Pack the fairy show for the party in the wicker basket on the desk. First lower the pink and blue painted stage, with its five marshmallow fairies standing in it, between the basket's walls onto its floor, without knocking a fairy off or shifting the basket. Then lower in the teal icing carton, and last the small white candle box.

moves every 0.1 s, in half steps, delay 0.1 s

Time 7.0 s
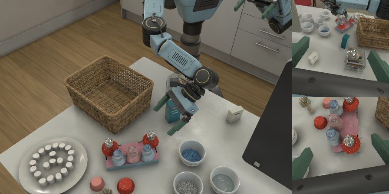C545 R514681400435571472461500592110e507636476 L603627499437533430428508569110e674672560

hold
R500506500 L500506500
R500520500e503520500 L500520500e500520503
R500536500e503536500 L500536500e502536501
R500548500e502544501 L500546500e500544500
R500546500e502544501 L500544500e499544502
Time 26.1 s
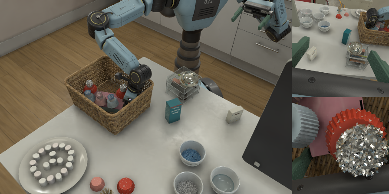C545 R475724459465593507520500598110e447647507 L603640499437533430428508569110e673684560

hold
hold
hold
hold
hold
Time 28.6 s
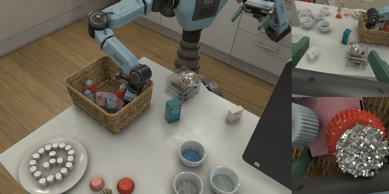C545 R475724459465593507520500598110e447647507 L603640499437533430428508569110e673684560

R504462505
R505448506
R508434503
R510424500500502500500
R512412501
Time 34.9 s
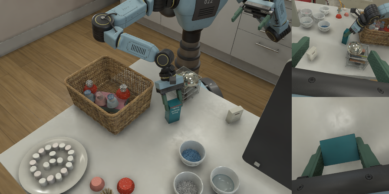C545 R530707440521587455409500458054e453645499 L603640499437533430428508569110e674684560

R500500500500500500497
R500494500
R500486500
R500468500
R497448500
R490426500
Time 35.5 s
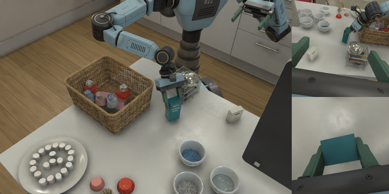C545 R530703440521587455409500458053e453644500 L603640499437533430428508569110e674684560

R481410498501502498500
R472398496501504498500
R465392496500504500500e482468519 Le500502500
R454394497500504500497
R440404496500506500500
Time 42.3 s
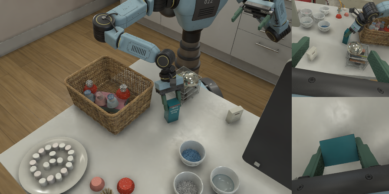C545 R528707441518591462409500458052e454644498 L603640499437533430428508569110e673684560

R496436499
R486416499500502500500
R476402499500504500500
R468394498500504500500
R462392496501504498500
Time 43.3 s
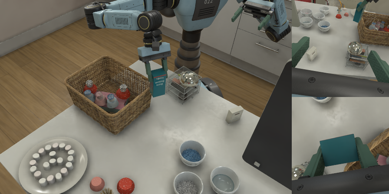C545 R509665439515591461406500465051e446635508 L603640500437533430428508569110e673684560

R383498488500514500500
R386506490500510500500
R395510492500508500500
R412512492499506502500
R434512494499504502500
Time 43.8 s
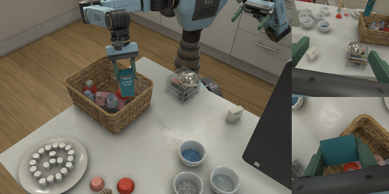C545 R479664436511591459403501474051e438637521 L603640500437533430428508569110e673684560

R458508495
R474504498
R488502499
hold
hold
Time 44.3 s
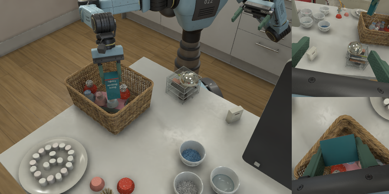C545 R468666435510591459403500476051e436637524 L603640499437533430428508569110e673684560

R502500501
R502508501
R500518500
R500536500
R502554501e494508508
R502570501e494510508
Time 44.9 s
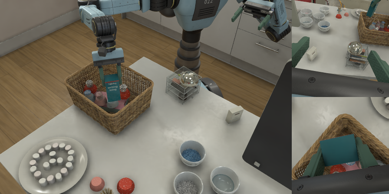C545 R468670435510591459403500476051e436637525 L603640499437533430428508569110e673684560

R502578501e495506506
R499582502e496504505
R499582502e499504502
R500576500e501504498
R500562500e502502494
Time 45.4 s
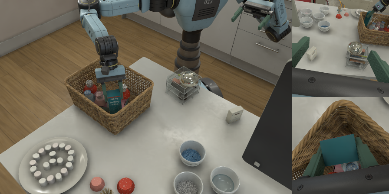C545 R468692435510591459403500476051e435639527 L603640500437533430428508569110e673684559

R502544501e502502494
R502530501e501502496
R500522500e502502494
R499520502e504500495
R500516500e504500495
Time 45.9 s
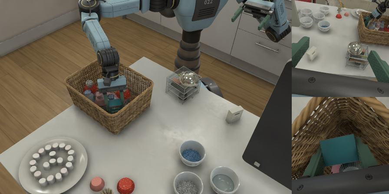C545 R468703435510591459403500476051e436640526 L603640499437533430428508569110e673684559

R500512500500500500516e504502495
R500508500e502502497
Re501500498
hold
hold
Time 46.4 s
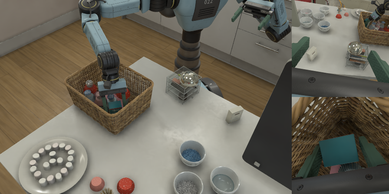C545 R468706435510591459403500476067e436640525 L603640500437533430428508569110e673684559

hold
R500490500
R500478500
R500460500
R500446500
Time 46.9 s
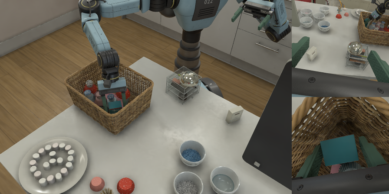C545 R468704435510591459403500476067e436640526 L603640499437533430428508569110e673684560

R502434501
R504428501
R514428501
R530432501500500500513
R550444501497498500500
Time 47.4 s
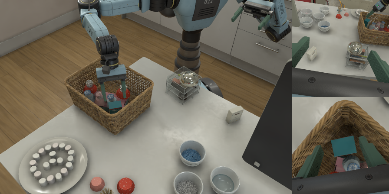C545 R469687435510591459403500476067e435638527 L603640500437533430428508569110e673684560

R567456502496496499500
R591472500494496498500
R610484502494496498500
R622494503494494498500
R624498503491494498500e533494445 Le500498500
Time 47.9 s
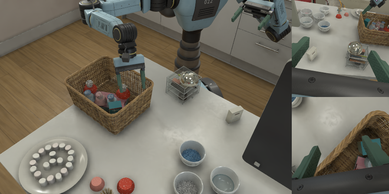C545 R490676436512589456404500473080e439638519 L603640499437533430428508569110e673684559

R626500501491494498500
R624498503492496497500
R625506506492496497500
R622508503492494497500
R619512504494494498500
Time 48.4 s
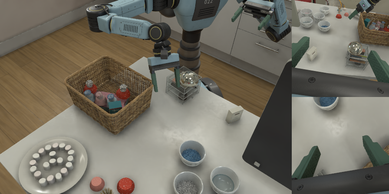C545 R524676437516585450405500469080e451637502 L603640499437533430428508569110e674684560

R614518503496496499500
R609522504497494498500e580500443
R603526504498494499500
R599530503498496499500
R600536505500496500500
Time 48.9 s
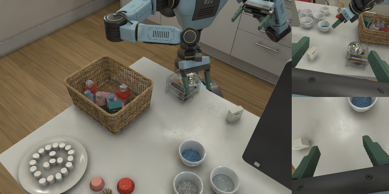C545 R554681438520583448407500464080e471637486 L603640499437533430428508569110e673684560

R599536503500494500500
R598536505e588516472
R595536505500496500500e588510478
R593536504500496500500
R582530503498496499500
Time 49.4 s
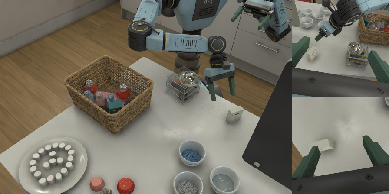C545 R581691439521583449408499461080e495642477 L603640500437533430428508569110e674684560

R566522503500496497500
R543514503
R526510502500498500500
hold
R503500500
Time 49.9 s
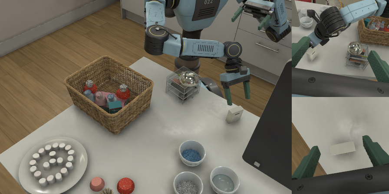C545 R597697440523583449409500459080e510645475 L603640499437533430428508569110e674684559

hold
hold
R500500500
R500500500500500500497
R500504500506500502500
R500510500509500505500
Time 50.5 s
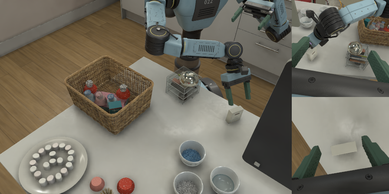C545 R597697440523583450409500458077e510645475 L603640500437533430428508569110e674684559

R499514502514500505500
R499516502517500508500
R499522502518500509500
R499528502523500510500
R496534502532500515500
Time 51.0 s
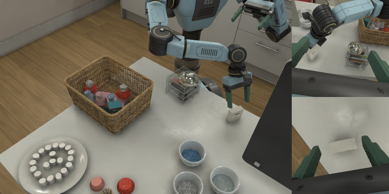C545 R597702440517591462409500458077e514646475 L603640500437533430428508569110e674684559

R496536505538500517500
R499532504533500513500
R499526504523500510500
R500528500512500507500
R501536496503500502497
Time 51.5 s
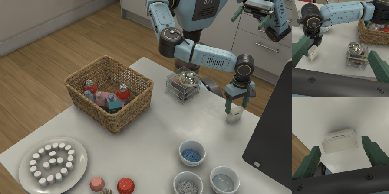C545 R596710441506599488409500458077e524649477 L603640500437533430428508569110e674684559

R501532496
R500522497498500499497
hold
R500504500500502500497
hold
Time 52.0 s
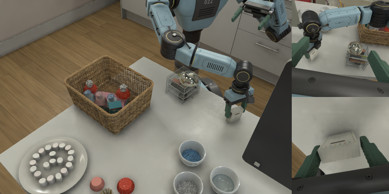C545 R596716440505599489409500458068e526652478 L603640499437533430428508569110e674684559

R500500500500500500500
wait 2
R500498500
R499496502500500500497
hold
R500498500500500500497
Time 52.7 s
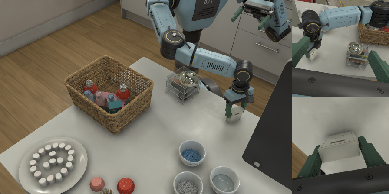C545 R596716441505599489409500459065e526652478 L603640499437533430428508569110e674684559

hold
R500500500500500500497
hold
R500500500
R500492500
R499478502
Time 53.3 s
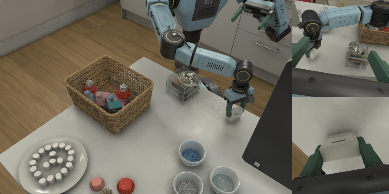C545 R596716441505599489409500459060e526652478 L603640500437533430428508569110e674684559

R496458502
R490440503500502500500
R472424506500506500500
R455418516500508500500
R444416517500510500500
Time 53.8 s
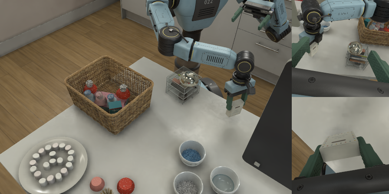C545 R594703441505599489408500460060e521646476 L603640499437533430428508569110e674684559

R440414519502510501500
R430416522502512501500
R419424523500514500500
R405436528500514500500e406468513
R395448530503516500500e401476519
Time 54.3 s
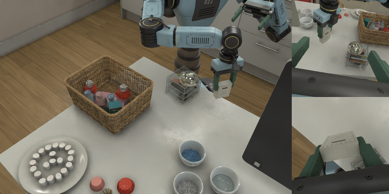C545 R576681447504599487404500470060e503635476 L603640500437533430428508569110e674684559

R389462532503516500500e401484527
R385474534502516501500
R383484536502516501500
R382490535502514501500
R383496533502514501500
